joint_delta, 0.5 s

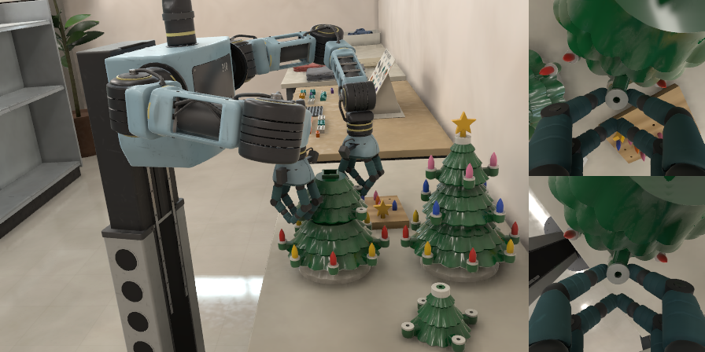R joints 85 20 -103 126 -102 82 -55, 278 -11 928, 0 -1 -100, 95 -31 0, 15, tips 19 -15 129, 19 16 130, -19 5 126, -19 -5 126. L joints 96 53 -112 122 -96 73 -129, 388 179 927, 0 0 -100, -95 30 0, 15, tips 18 15 129, 19 -16 130, -19 -5 126, -19 5 126. Torso joints 741. Base. Camera 591 -1036 1406, -33 88 -33, 94 32 -9

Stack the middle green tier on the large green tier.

R494501491503484492506485t500528484i501456467m500471478r500530477 L493495496496489494498485t500471483i499543467m500529477r500472478 B500500500
